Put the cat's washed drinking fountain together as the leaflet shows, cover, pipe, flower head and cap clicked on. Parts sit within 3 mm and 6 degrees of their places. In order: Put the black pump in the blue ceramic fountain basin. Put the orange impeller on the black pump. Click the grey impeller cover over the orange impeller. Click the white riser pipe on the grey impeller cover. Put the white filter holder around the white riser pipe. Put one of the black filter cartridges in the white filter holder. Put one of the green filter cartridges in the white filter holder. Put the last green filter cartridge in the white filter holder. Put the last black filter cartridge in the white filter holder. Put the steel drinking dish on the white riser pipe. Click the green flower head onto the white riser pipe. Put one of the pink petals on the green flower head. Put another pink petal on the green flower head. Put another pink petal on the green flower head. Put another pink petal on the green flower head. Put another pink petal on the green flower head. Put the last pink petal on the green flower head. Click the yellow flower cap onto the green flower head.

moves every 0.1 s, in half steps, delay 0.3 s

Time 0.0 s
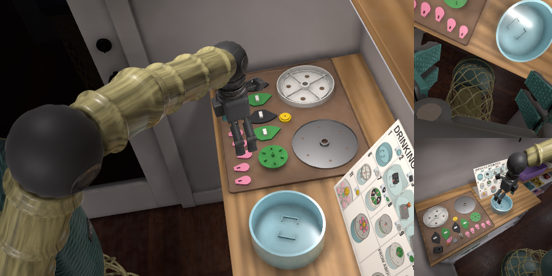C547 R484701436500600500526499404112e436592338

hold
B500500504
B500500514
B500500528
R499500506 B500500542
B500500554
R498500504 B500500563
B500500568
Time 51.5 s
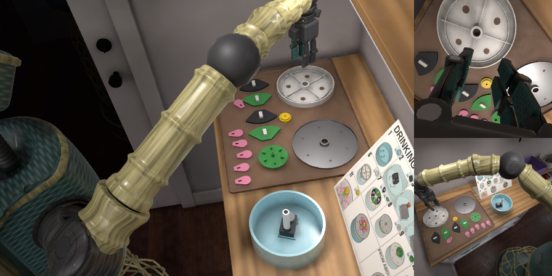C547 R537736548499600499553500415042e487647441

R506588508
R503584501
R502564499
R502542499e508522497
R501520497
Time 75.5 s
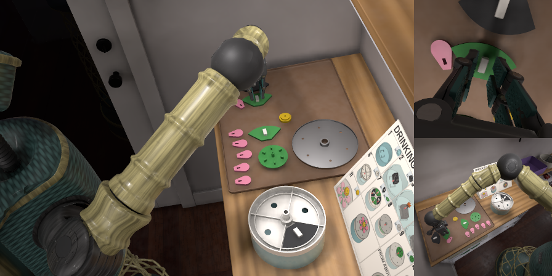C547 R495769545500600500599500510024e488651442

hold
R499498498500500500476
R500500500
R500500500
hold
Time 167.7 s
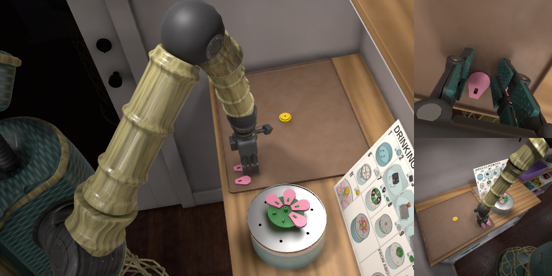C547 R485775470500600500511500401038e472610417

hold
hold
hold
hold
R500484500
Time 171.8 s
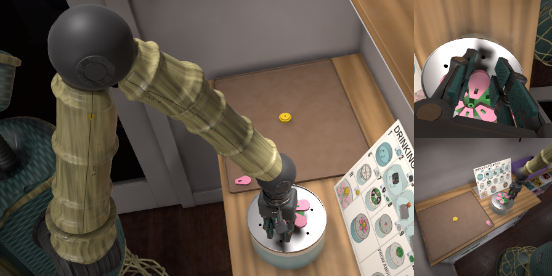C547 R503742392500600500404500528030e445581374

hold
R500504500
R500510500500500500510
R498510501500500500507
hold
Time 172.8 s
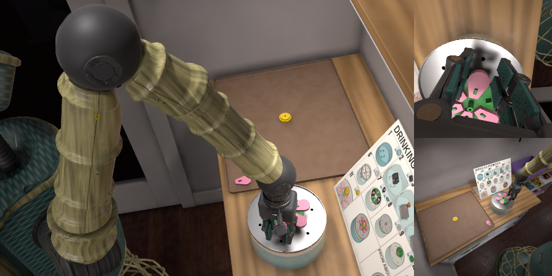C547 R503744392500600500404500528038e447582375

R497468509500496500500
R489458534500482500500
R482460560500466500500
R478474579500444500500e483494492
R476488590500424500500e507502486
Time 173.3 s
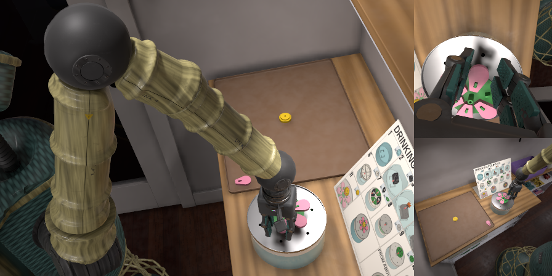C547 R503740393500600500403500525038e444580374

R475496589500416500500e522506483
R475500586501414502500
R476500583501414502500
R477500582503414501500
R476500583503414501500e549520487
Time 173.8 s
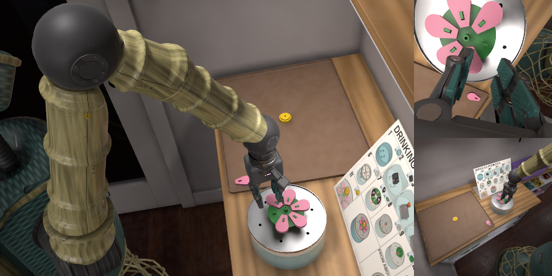C547 R497735415500600499407500464038e440579373

R476500583503414501500e554524491
R473504587501414502500e559528502
R474508591501418502500e562532514
R477526585503430501500e561534534
R480546571503446501500e554536553
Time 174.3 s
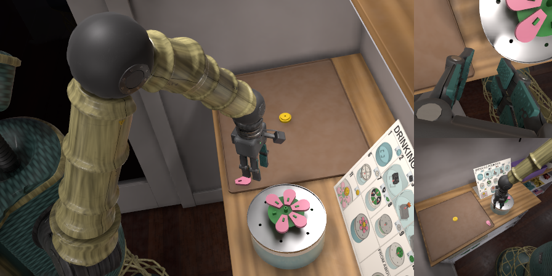C547 R490735438500600499463500407038e451583372

R486568548500470500500e542536568
R492580527e532536574
R496586512e528534575
R498584501
R501566497
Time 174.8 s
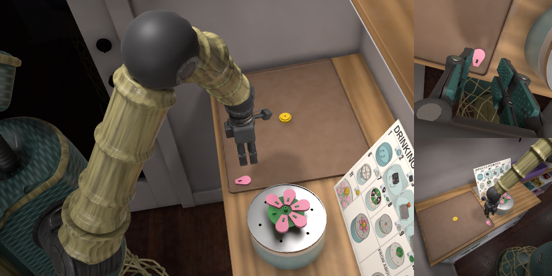C547 R485747456500600499511499401038e465592384

R501542497
R500518500
hold
hold
hold
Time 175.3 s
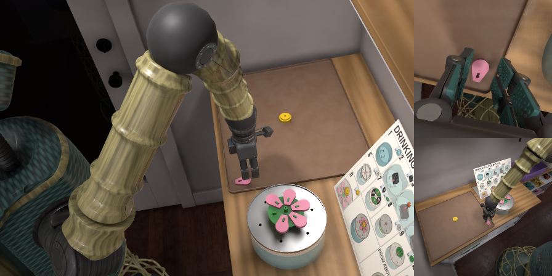C547 R485764457500600499510499401038e471600401

R500512500
R502524499
R502536499501500502500
R503542501
R502538499
R500528500
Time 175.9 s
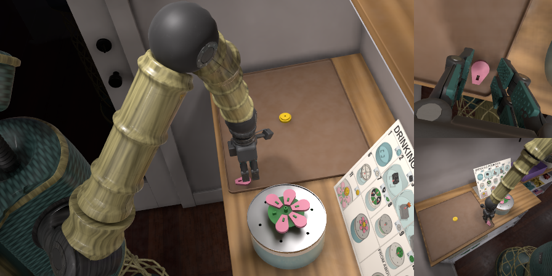C547 R485767457500600500510499401038e471602404

R497514499
hold
hold
R500500500500500500462
hold
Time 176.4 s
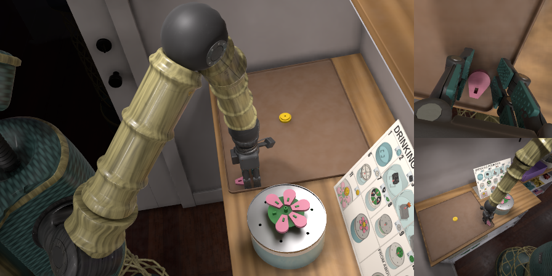C547 R486775457499600500510500401038e474607410

hold
hold
hold
hold
R500484500
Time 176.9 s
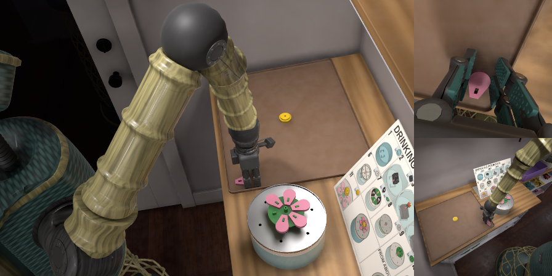C547 R486775457499600500510500401031e474607410

R500464500e492480467
R500434500e486464439
R499408498e480454419
R499394498e475450408
R499392498500498500500e474456407
R502398484500494500500e477464400
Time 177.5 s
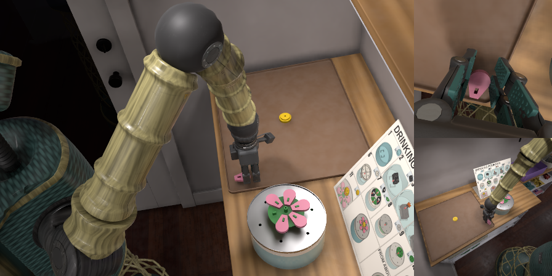C547 R486767457500600500510500401030e472603403

R503410469500484500500e484472393
R505438456498456501500e513496393
R506466455497428499500e539518395
R507488457499414498500e552534401
R506494458500412500500
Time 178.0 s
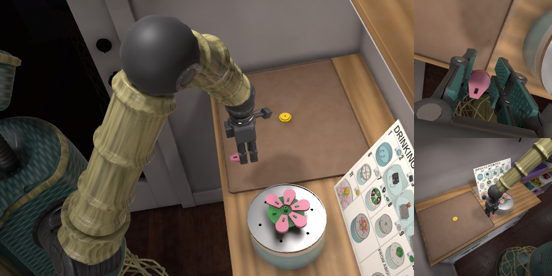C547 R486740453500600501516501401030e465591377

R503496457500412500500
R503498457499412498500e548550413
R504500459499412498500e546556417
R504500459498414501500e541556420
R504500462498414501500e536556424
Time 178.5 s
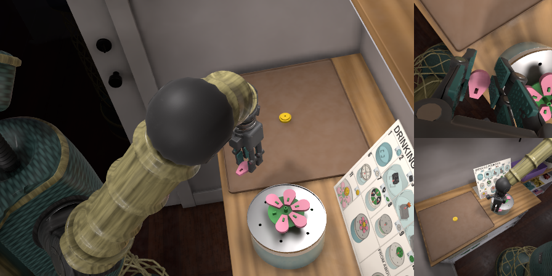C547 R487735441500600501580501440030e478600349

R504500462499412498500e531558427
R504500462499412498500e528560426
R504500462500412500500
R504500462500412500500
R502500460500412500500e514560434
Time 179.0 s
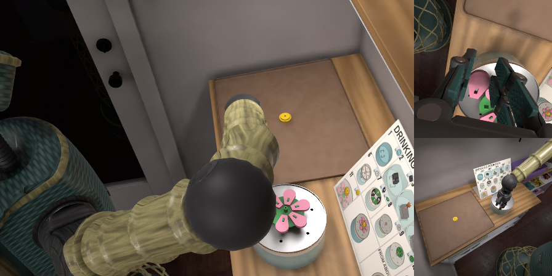C547 R489735430500600500598500518030e488616327

R503500457499412498500e513564432
R505500456499412498500e509566434
R504500459499414498500e505566439
R504504459497414499500e504568440
R503508457497424499500
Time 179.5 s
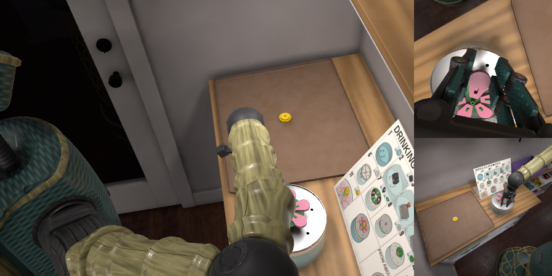C547 R490735419500600500552500585030e493633307

R503512457500438500500
R502518467500464500500e505576453
R502524477e512572471
R501516490e508540487
R499506498e503512498
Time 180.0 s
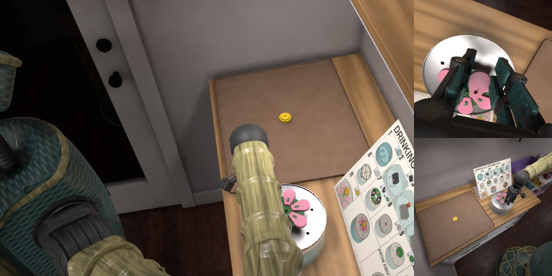C547 R491736407500600500482500598030e493652290

Re501500502
hold
hold
R503504501500498500500e503512498
R503506501e507524496
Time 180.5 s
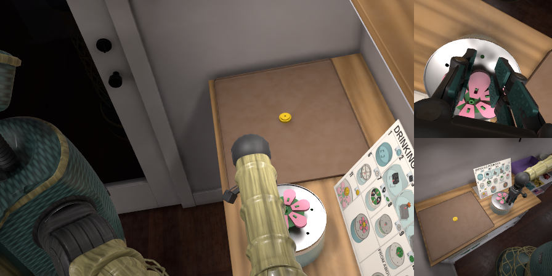C547 R491740404500600500477500597030e495662286

R503508501500498500500e507526496
R500508500e506522498
R500508500e505520497
R498506501e505518497
R498504501
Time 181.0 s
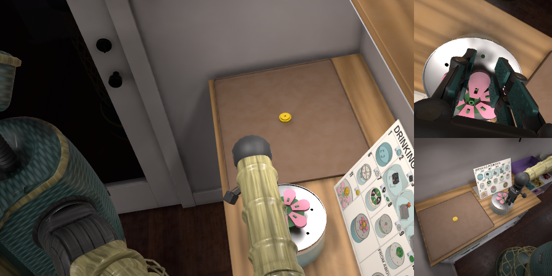C547 R492741404500600500476500597030e496666285

hold
hold
hold
R498506501
R498512501500500500510
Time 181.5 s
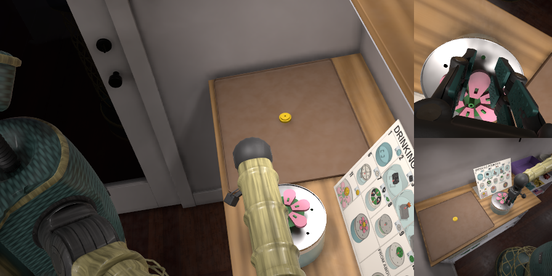C547 R492743404500600500476500597030e497670285

R500510500500500500507
hold
hold
hold
hold
R498484501e502512499
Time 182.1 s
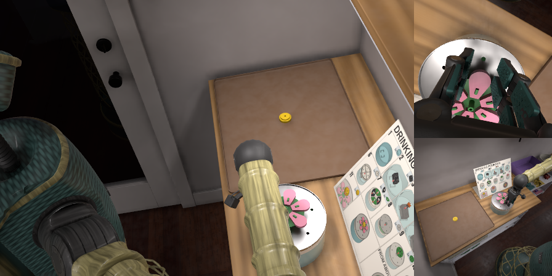C547 R492745404500600500476500597038e497670285

R501466502e502518496
R509448503e499502498
R520442506e499494503
R546456515e505486511
R568478520e509482518
R564492518
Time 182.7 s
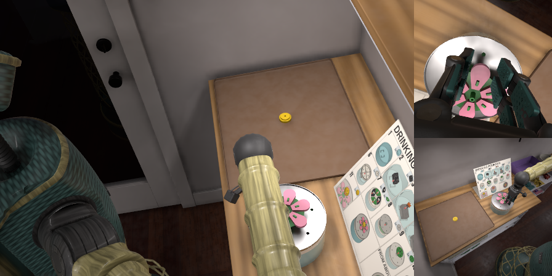C547 R493738404500600500476500597038e497672284

R544496512
R519498507
hold
hold
hold
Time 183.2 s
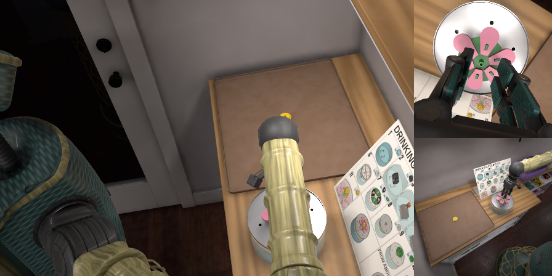C547 R507732408499600500476500597038e499668288

R500500514
R500498533
R503498563
R506500585
R508500600500498500500
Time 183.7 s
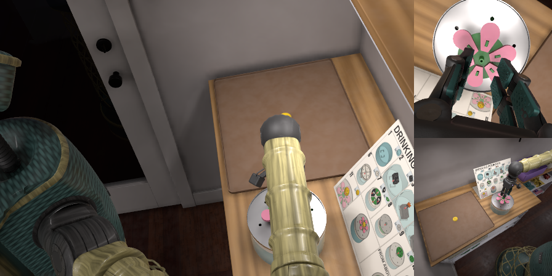C547 R508732409500600500476500597038e500667290

R509500604e528440611
R508498607502498499500e526452612
R508498607e523460612
R507498608503498501500
R508500607
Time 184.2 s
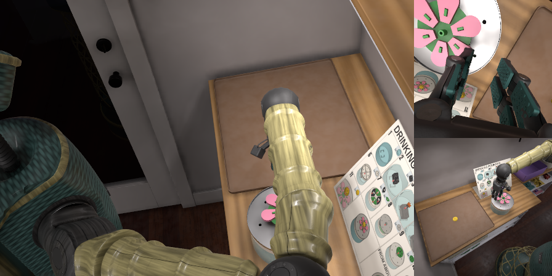C547 R510732431500600499475501597038e506648314

R509500609502498499500
R509500609e508488607
R508500607502498499500e506496604
R510498606502498499503e503500603
R510498606502498499500
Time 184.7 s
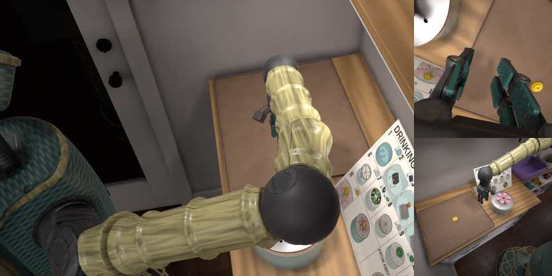C547 R513732460500600499473501596038e511639346

R508500607
R509500609502498499500
R510500606
R511508603502498499500e493524595
R509520597
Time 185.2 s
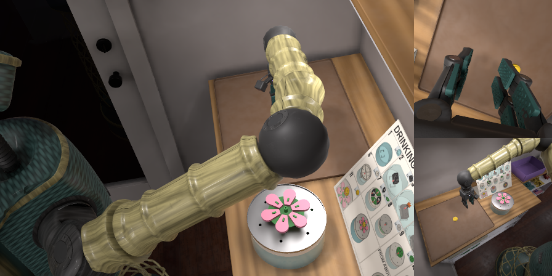C547 R515732489500600499471501596041e511638375

R507540577
R506558553
R503574527
R504582509e513542520
R503586501
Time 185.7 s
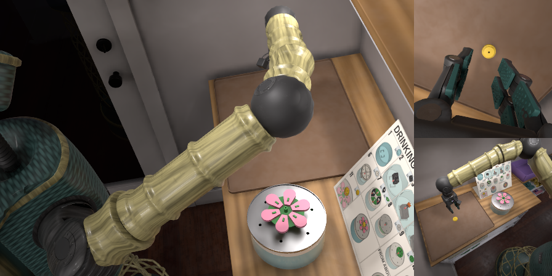C547 R517736515500600499470501595041e509645401

R503582501
R500562500
R499540498
R499516498
R500504500
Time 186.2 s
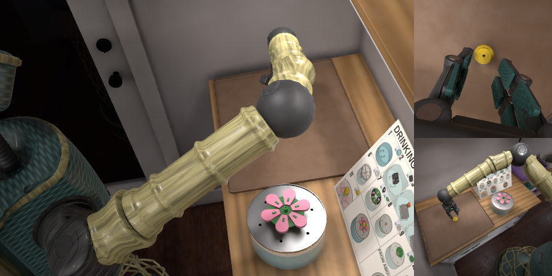C547 R518758519500600500470501595041e511655408

R500500500
hold
hold
hold
hold
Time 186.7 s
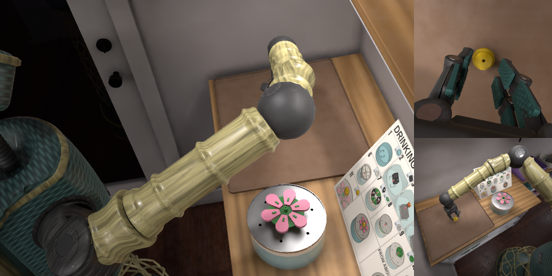C547 R518764519501600500470500595041e511657410

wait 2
R500508500
R501520502501500502500e506518501
R501532502e508526504
R501538502e506524508
R499532503e502516511
R498524501e503514508
R500512500
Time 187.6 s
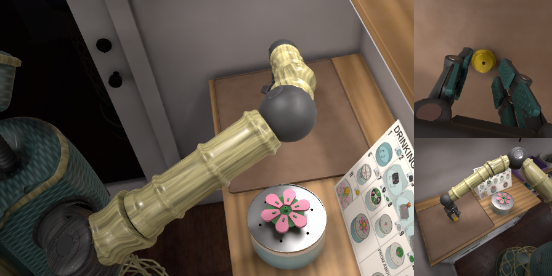C547 R518768519500600500470500595041e512660410

R500504500
hold
R498498501500500500460
hold
R500500500
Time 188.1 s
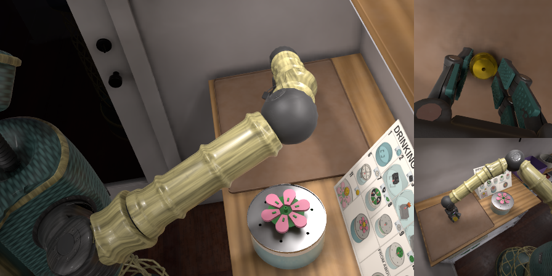C547 R518773520500600500470500595041e513663411

hold
hold
hold
R500486500
R500466500
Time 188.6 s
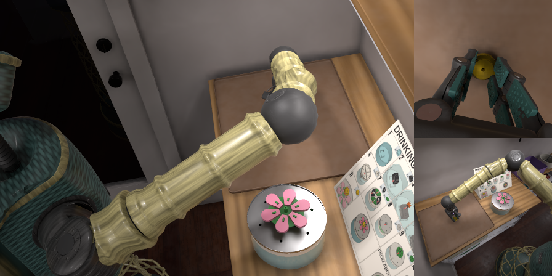C547 R518773520500600500470500595027e513663411

R499436498
R497414499e492460481
R498396501e490456478
R499396496e489454476
R498398479e491450465
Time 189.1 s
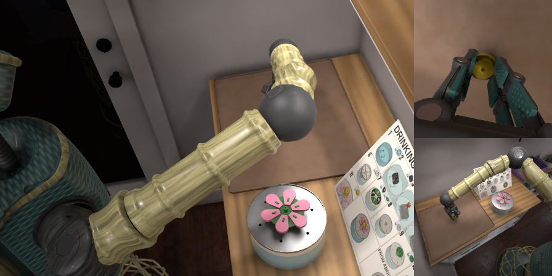C547 R518763519500600500470499595027e512659410

R494408458e495450448
R491436429e504458426
R492466407e510470410
R494488396e512478401
R493498392498502501500e509486398
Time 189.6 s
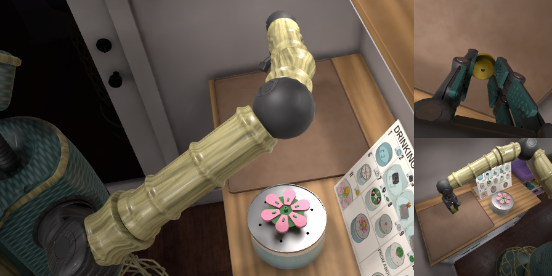C547 R518737513500600501470499595027e510646400

R491500391e507490397
R488502391497502499500e504494397
R491500391e502498398
R491502391498502501500e500502395
R491502391498502501500e496508392
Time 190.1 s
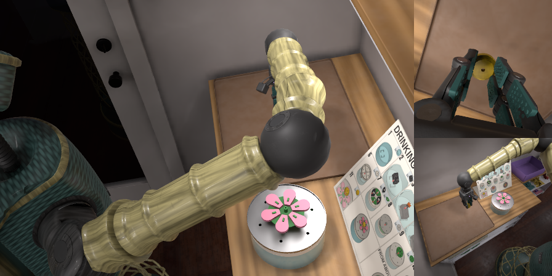C547 R515734485500600501471499596027e512640373

R491502391498502501500e493514392
R491500391498502501500e489518390
R491500391e487524389
R491502391497502499500e483532387
R491502391e479542385
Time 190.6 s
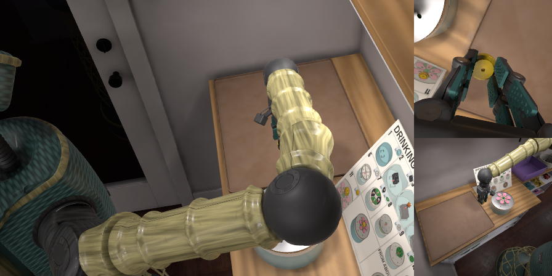C547 R513734455500600501473499596027e511641343

R491500391497502499500
R492502393
R491504398498502501500
R491506410
R496510436
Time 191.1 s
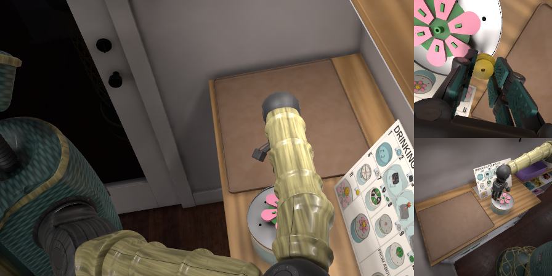C547 R510734426501600501474499597027e506651311

R496512462
R497508485
hold
R500500500
hold
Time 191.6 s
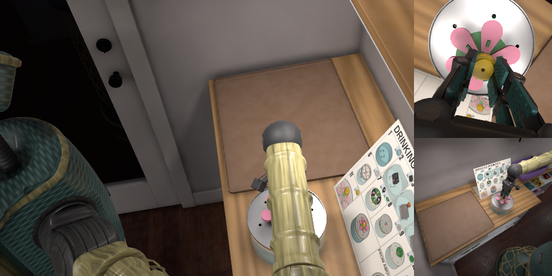C547 R509736408500600501475499597027e499668289

hold
hold
hold
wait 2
R498500501
hold
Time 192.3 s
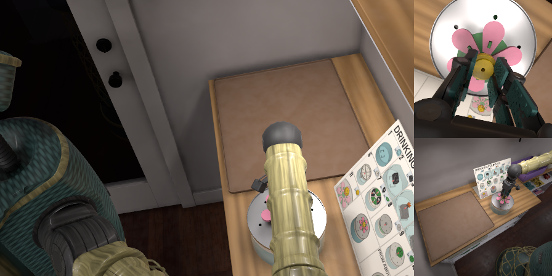C547 R509737408500600500475500597027e499668288

hold
R498504501
R498508501
R498510501
R498508501
R498504501
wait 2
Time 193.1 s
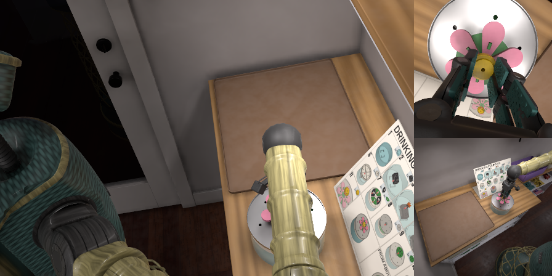C547 R509738408500600500475500597027e499668289

R498506501
R498512501
R500516500e504510502
R500518500e504510502
R500524500e504508502
R500528500e503508501
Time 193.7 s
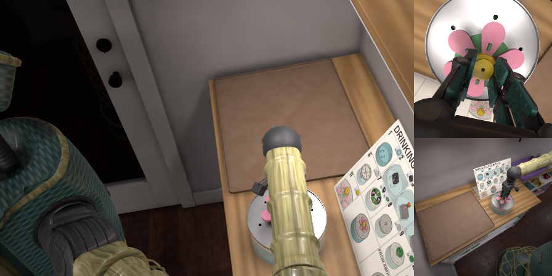C547 R508740408500600500475500597027e500669289

Re503510501
R500528500
hold
hold
R500518500
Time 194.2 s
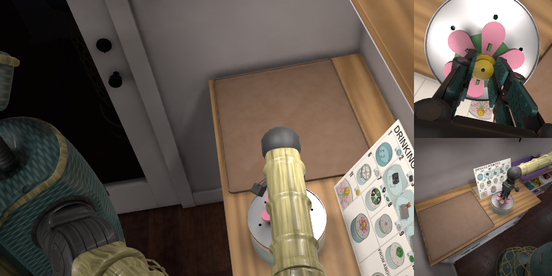C547 R508740408501600500475500597027e500670289

R500510500
R500500500
R498492501
R498490501
hold
hold
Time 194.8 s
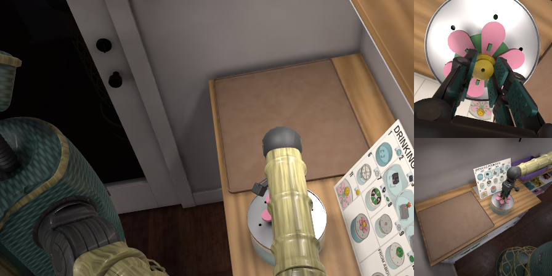C547 R509740408500600500475500597027e500670289

hold
R499504498
R499506498500498500512
R497504499
hold
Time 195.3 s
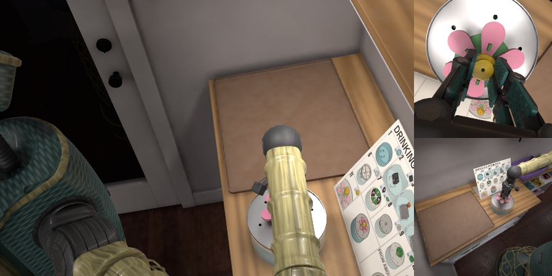C547 R509739408500600500475500597027e500669289

R498500501
R500498500
R500484500
R498466501500500500505
R494446499
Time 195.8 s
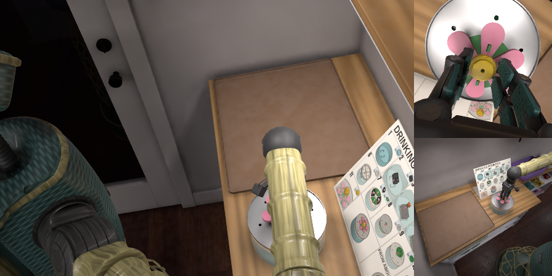C547 R508740408500600500474500597039e500670288

R491432494498500501530
R485434488
R480442484500500500540e492514484
R475448480500500500526e495528482
R475450480500500500530e498530487
